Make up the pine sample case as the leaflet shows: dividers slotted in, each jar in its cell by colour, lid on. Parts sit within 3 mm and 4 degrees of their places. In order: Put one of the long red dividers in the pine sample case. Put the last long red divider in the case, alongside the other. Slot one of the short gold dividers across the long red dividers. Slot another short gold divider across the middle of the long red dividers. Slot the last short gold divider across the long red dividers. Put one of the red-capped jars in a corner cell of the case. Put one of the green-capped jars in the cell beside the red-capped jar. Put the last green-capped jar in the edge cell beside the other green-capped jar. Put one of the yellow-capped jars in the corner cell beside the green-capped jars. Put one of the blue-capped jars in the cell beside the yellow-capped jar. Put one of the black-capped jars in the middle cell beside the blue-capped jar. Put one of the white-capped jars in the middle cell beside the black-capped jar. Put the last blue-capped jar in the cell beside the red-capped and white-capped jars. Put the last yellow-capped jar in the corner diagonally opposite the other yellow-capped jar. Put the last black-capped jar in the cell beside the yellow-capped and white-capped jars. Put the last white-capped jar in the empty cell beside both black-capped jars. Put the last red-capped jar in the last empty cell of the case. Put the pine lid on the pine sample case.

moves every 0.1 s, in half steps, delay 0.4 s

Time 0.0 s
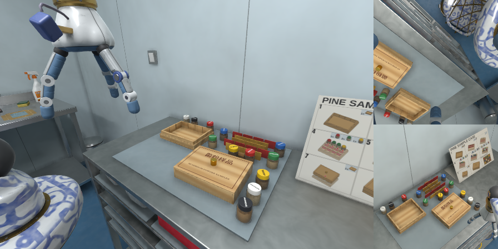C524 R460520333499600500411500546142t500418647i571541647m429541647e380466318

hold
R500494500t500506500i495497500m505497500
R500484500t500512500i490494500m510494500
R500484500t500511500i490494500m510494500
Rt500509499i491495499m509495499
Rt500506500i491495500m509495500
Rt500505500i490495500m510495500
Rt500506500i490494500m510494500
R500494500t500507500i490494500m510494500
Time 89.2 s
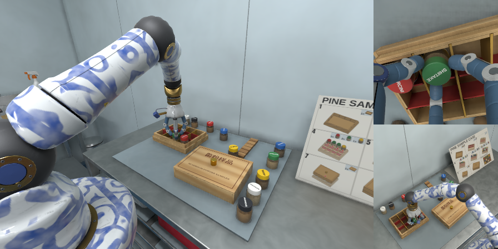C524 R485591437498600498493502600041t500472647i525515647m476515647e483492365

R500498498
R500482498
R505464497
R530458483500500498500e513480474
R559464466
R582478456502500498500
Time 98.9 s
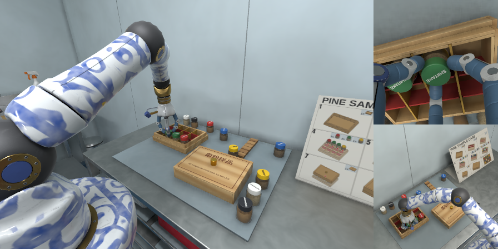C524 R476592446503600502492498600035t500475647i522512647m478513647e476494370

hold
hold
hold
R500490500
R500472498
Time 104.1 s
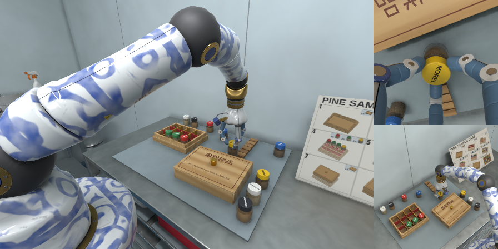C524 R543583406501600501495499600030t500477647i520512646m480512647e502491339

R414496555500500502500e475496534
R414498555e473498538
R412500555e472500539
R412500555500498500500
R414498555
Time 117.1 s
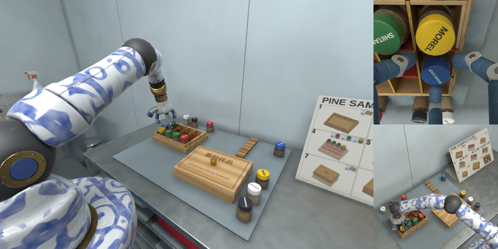C524 R475590463513598513466492594051t500465646i528516647m472516647e469500378

R547496401499528506500
R548500399499528508500
R548502397499528508500
R550502398499528506500
R548502399499528506500
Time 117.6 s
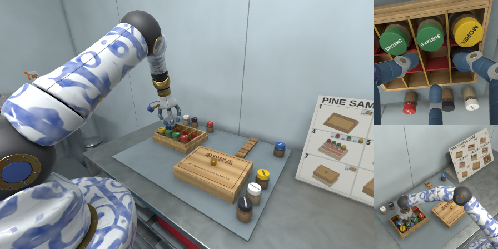C524 R483582446512599512485490598049t500467646i528517646m472516647e477484363

R548502399497528507500e518468436
R550502400497528507500e516472436
R550500400497530506500e510472439
R548500397497530506500
R548500399497528506500
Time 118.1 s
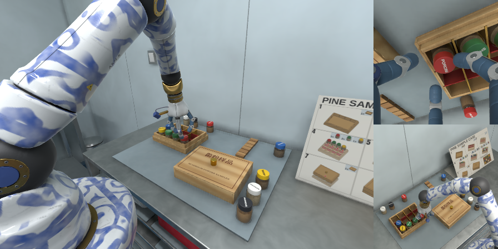C524 R495582419509599510512489599049t500467646i528517646m472516647e482471344

R547500401497528506500
R548502399497528506500
R548502399497528504500
R548500399497530504500
R548500399497530506500e504494448
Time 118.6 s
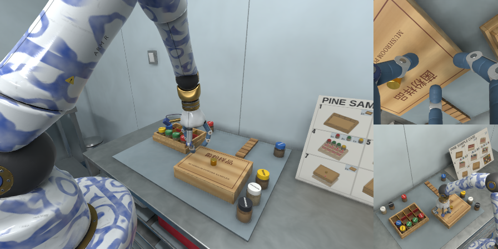C524 R509582391506600506539492592049t500467646i528517646m472516647e483464328

R547500401497528506500e506498448
R547500401497528504500e503498454
R548498399495528503500e502498458
R545500403495528503500
R544506409497526504500
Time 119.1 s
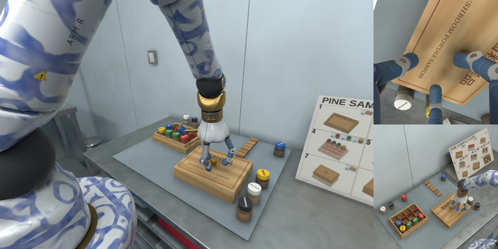C524 R522582364503600504563495577049t500467646i528517646m472516647e484462314

R534514427498522502500
R520522457498516502500
R509522483498508500500
R503512494
hold
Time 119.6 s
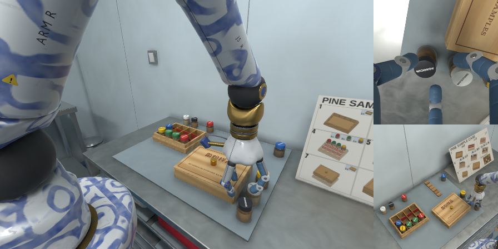C524 R534583338500600501581499559049t500467646i528517646m472516647e486463304

hold
hold
R494504511
R490510520
R493520517
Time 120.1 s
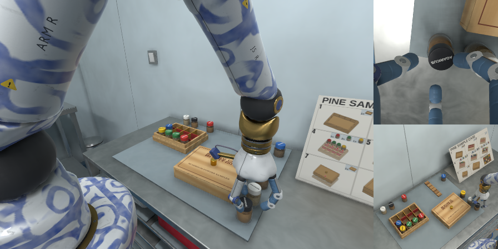C524 R535587333500600500584500555049t500467646i528517646m472516647e488464303

R499526506
R500518502
hold
R498500500
R500500498
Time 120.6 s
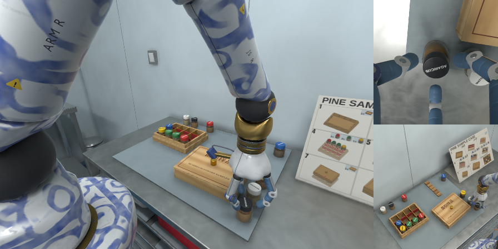C524 R534590336500600500584500554049t500467646i528517646m472516647e490466306

hold
hold
Rt500504500i496498500m505497499
hold
Rt500504500i496498500m505497500
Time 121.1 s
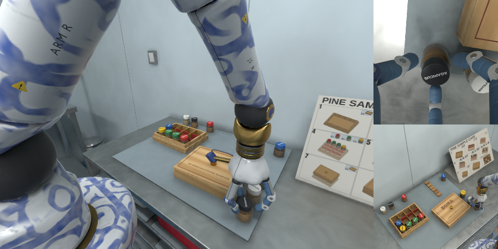C524 R534592336500600500584500555049t500467646i528517646m472516647e490466306

Rt500504500i496497500m504498500
Rt500504500i496497500m504498500
Rt500504500i496497500m504498500
Rt500504500i496498500m504498500
Rt500504500i496498500m499500500
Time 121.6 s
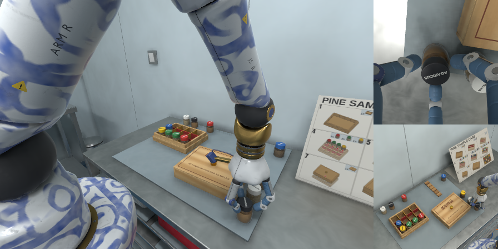C524 R534592336500600500584500555039t500472646i524514646m477513647e490466306

Rt500502499i496498498m504498498
Rt500506497i492495496m510494495
Ri491494495m512493495
Rt500507497i491495496m510494496
R500490500
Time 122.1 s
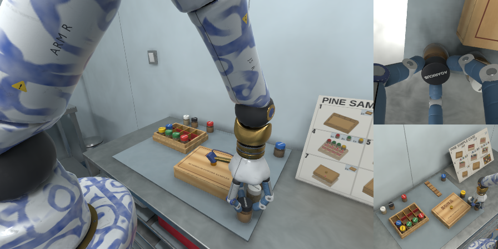C524 R534592336500600500584500555032t500476647i520512647m478512647e490466306

R500472500m509495496
R497452504500502500500
R493434513500504500500
R484430532500506502500t500508497i490495495m511494495
R472442562500508502500t500509497i489494495m512493495e470480519
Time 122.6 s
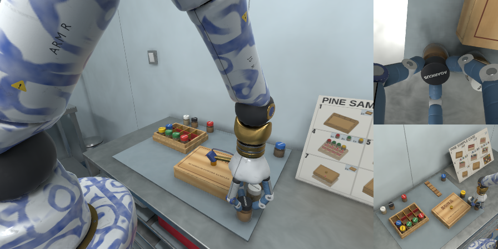C524 R534589336500600500584500554030t500476646i520511646m480511646e488465306

R466464583500512500500t500510496i487493494m514493494
R462484593500512500500
R459496598500510500500
R459500598502510500500
R459500596502512500500
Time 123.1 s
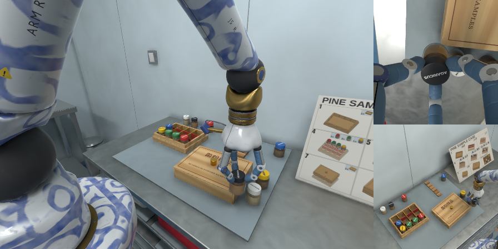C524 R529574349500600500588500548030t500477646i520511646m480511646e479458310

R461498596502512500500
R459498598502510500500
R459498596502510500500
R459498596502510500500e506522552
R459500596502512500500e506524554
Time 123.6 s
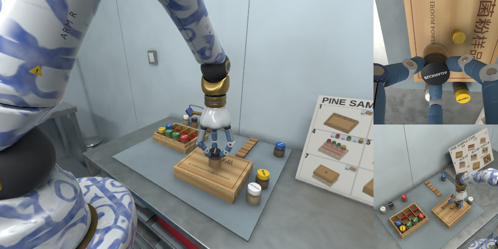C524 R518573375500600499592500539030t500477646i520511646m480511646e479460323

R459498596502512500500e501526557
R459498596502510500500
R459498596502510500500
R459498596500512500500
R459498596500512500500
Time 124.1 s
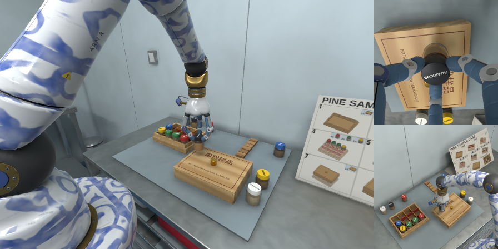C524 R507573402500600499596500529030t500477646i520511646m480511646e480466339

R459498596502510500500
R459498596502510498500m513492494
R459498596502512498500
R462500593502512500500
R463500587502510500500
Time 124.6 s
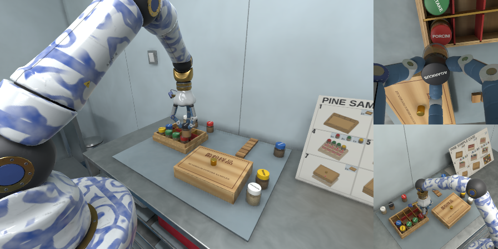C524 R496573429499600498598501519030t500477646i520511646m480511646e477477357

R470504572502508500500
R481510547502506500500
R492512523
R499506508
R500500502502500498500
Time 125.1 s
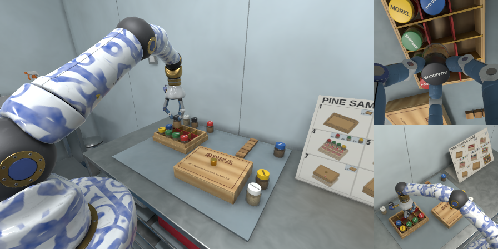C524 R485574453499600498600501509030t500477646i520511646m480511646e469495375

hold
hold
R502514498
R502530498
R500540500
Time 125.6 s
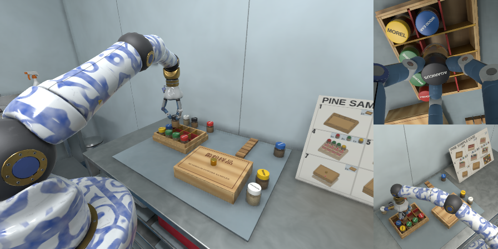C524 R484575456500600499600500508030t500477646i520511646m480511646e467498377

R500542500
R500542500
R500542500e509520504
R500534500
R502522500
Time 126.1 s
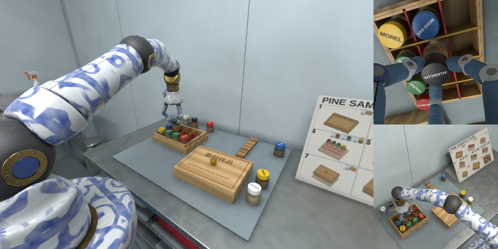C524 R484584456500600499600500508030t500477646i520511646m480511646e468501378

hold
R500502500
hold
hold
Rt500505498i494496497m507496497
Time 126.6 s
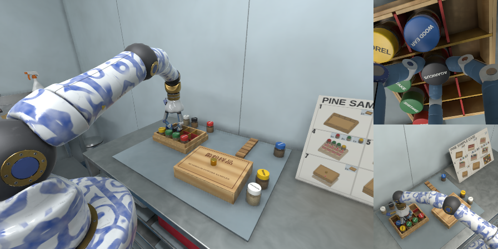C524 R484591456500600499600500508030t500477646i520511646m480511646e469505379

Rt500500501i499500500m501500500
Rt500499500i501500500m499500500
Rt500499500i501501500m499501500
Rt500498499i502501500m498501500
Rt500497500i502501500m498501500
Rt500493500i506504500m494504500
Rt500495500
Rt500496500
hold
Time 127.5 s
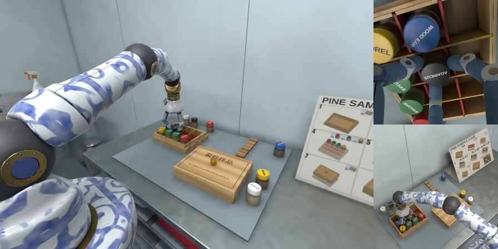C524 R484592456500600499600500508036t500473646i523513646m478513646e469505379

R500490500
R500472498
R509460483
R522458457
R537468434
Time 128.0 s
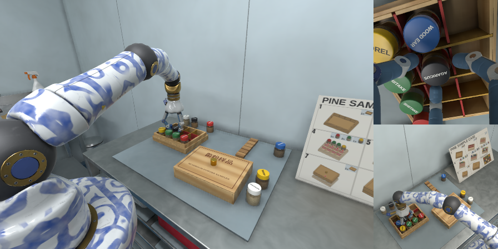C524 R484591456500600499600500508048t500468646i528516646m472516646e469504379

R546484417
R552496410
R552500406
R552500406498502500500e530456437
R552500408
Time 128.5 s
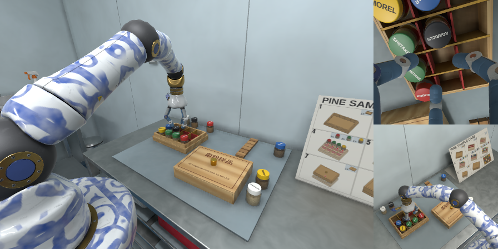C524 R492582443500600500600500507048t500468646i528516646m472516646e475489368

R554500408
R552500408
R552500406
R552500408
R552500408
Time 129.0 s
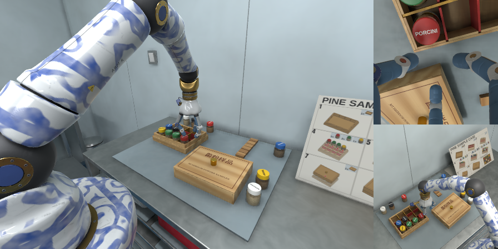C524 R506582417500600500600500506048t500468646i528516646m472516646e482477351

R552500408e517484444
R552500406e517486444
R554500407e514488448
R552500408498502500500e512492449
R552500408
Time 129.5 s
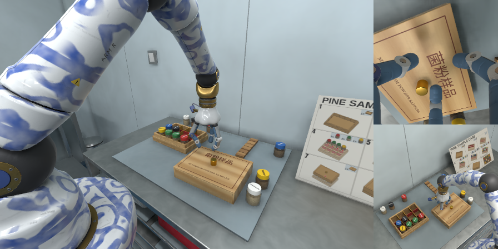C524 R520582392500600500600500506048t500468646i528516646m472516646e486470336

R552500408
R552500408
R551502412
R549504416
R537512434
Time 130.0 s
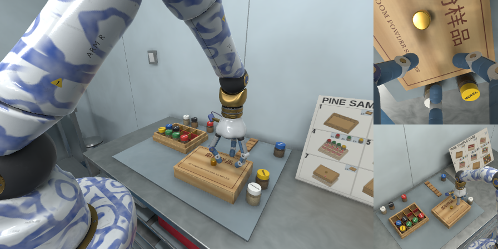C524 R535582366500600500600500505048t500468646i528516646m472516646e489468322

R522522461
R509522485
R503512496
hold
hold
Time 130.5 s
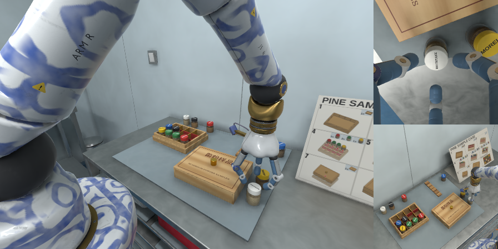C524 R546585347500600500600500505048t500468646i528516646m472516646e493469313

R496506509
R491514517
R493522513
R497526506e514512501
R500516500
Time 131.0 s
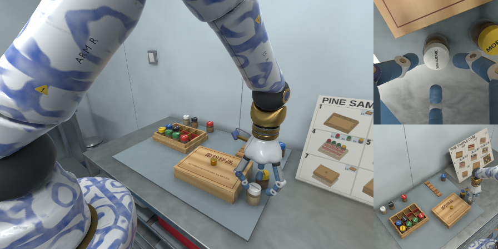C524 R546587348500600500600500505048t500468646i528516646m472516646e494470313

R500506500
hold
hold
Rt500502500i498499500m502499500
Rt500504500i496498500m504498500
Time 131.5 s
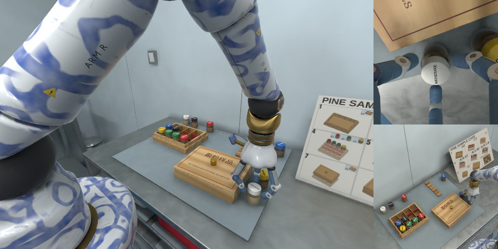C524 R545592349500600500600500505048t500468646i528516646m472516646e497473314

hold
Rt500504500i496498500m504498500
Rt500504500i496498500m504498500
Rt500504500i496498500m504498500
Rt500504500i496498500m504497500
Rt500504500i496498500m500499500
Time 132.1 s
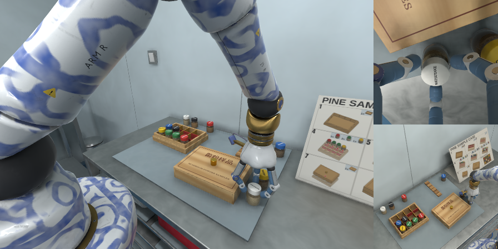C524 R545592349500600500600500505040t500472646i524514646m476514646e497472314

Rt500499500i500499500m501499500
Rt500503499i495497498m506496498
Rt500507497i491494496m511494495
Ri491495496
R500496500
R500480500m509495496
R498460500
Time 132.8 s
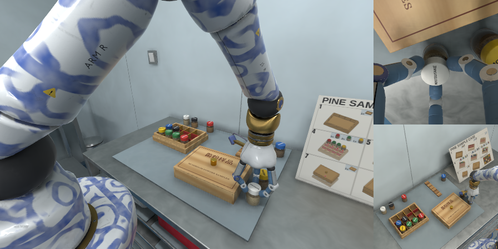C524 R545592349500600500600500505031t500476646i520511646m479512647e497472314

R494438509
R488426522
R475434548t500508497i490495495m510494496
R461452574t500509497i488494495m511493495
R452476591t500510496i487493494m513493494
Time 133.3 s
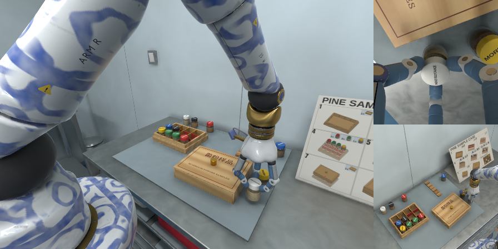C524 R544584350500600500600500505031t500476646i520511646m480512646e493469314

R449492596
R451498597e496508544
R451498597e498512544
R449500596e497514548
R449498596
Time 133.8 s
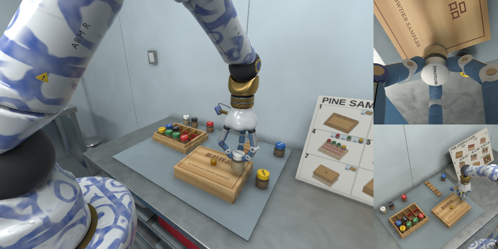C524 R534573370500600499600500505030t500477646i519511646m480512646e486464322

R451498597
R451498595500498500500
R450500594
R449498596
R449498596
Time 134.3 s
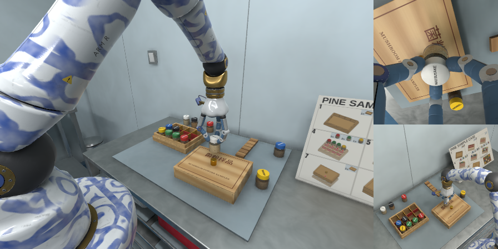C524 R521573397500600499600500505030t500477646i519511646m480512646e484469336

R449498596
R451500595e489544559
R451500595
R454498591
R456500581
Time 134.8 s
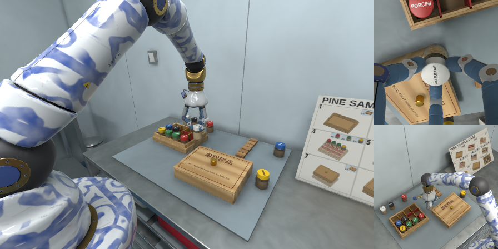C524 R507573423500600498600500506030t500477646i519511646m480512646e480477354

R468506559502498500500
R483512537
R493508517
hold
hold
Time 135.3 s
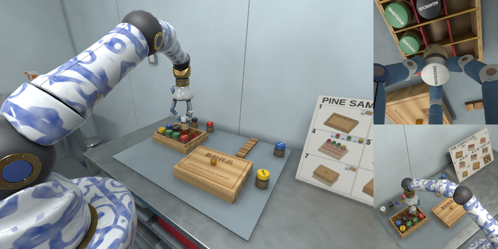C524 R495574445500600498600500507030t500477646i519511646m480512646e475491370

hold
R500516498504500501500
R500532498
R500538498504500503500
R500544498
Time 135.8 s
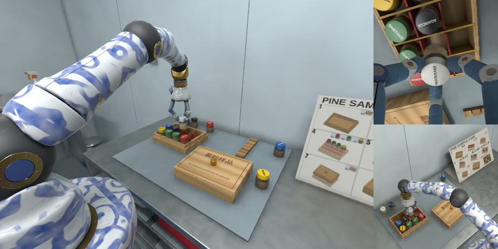C524 R494575448500600498600500507030t500477646i519511646m480512646e474493371

R500544498
R500542500
R500534502
R500524500
hold
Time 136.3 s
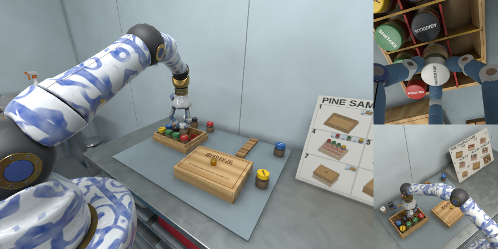C524 R494586447499600501600501507030t500477646i519511646m480512646e476496372

hold
R502502500t500507497i490495496m509494496
Rt500502499i497498499m503498499
Rt500499500i501500500m500501500
Rt500499500i501501500m499501500
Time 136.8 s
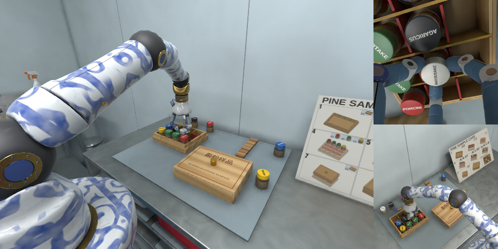C524 R494591447499600501600501507030t500477646i520511646m480512646e476498373

Rt500499500i501501500m499501500
Rt500498500i502501500m498501500
Rt500494500i506504500m495503500
Rt500493500i506504500m494503500
Rt500496500m495503500
hold
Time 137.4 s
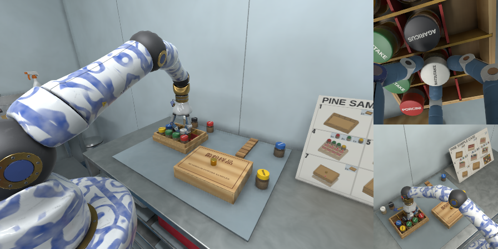C524 R494592447499600501600501507035t500474646i522512646m478513646e476499373

R500496500
R500482498
R503466496500502500500
R523456488501506496500
R547454478503510494500
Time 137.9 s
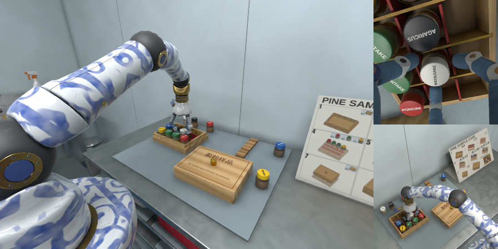C524 R494591447499600501600501507048t500468646i528516646m472516646e476498373

R571468469503514493500
R586486463503514493500e533488468
R591498460505514493500
R593500459505514493500
R593498461506514491500
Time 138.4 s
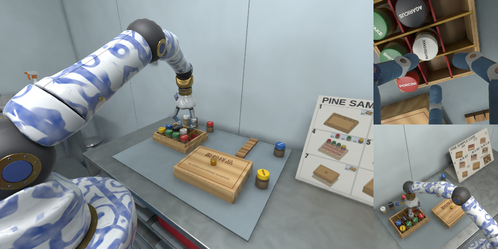C524 R504582443503600503600497500048t500468646i528516646m472516646e478491368

R593500461506514491500
R593500461507514493500
R593498461507514493500
R593498459508514491500
R591500458508514491500
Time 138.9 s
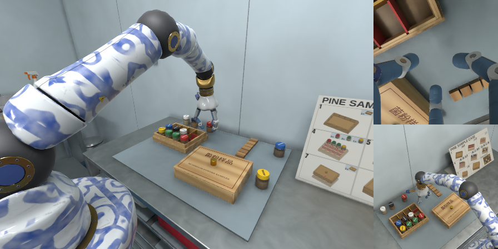C524 R529581432510599507599491487048t500468646i528516646m472516646e487490360

R591500458507514493500
R593500461507514493500
R593500461507514493500
R593500459507514493500e535536476
R593500459510514492500
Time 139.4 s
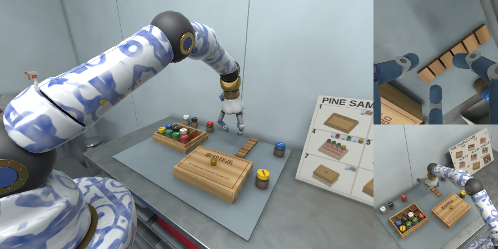C524 R555581421518598512595486473048t500468646i528516646m472516646e495494353

R591500458510514492500
R584504463507512493500
R577510470507512495500
R553520479505508495500
R524526490503506494500
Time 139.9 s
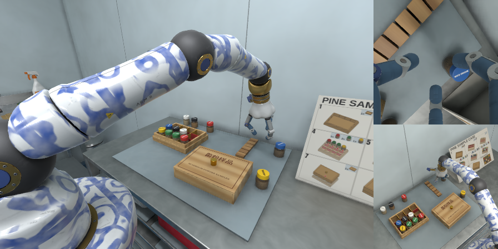C524 R581581411525595517590483459048t500468646i528516646m472516646e504504348

R507516497t500499500
R502504500
hold
hold
R497510504502500500500
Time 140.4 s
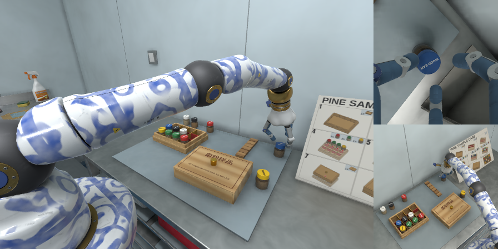C524 R592586406530594518586482453048t500468646i528516646m472516646e508515348

R495522505
R495528503
R498528502
R500524500
R500520500
hold
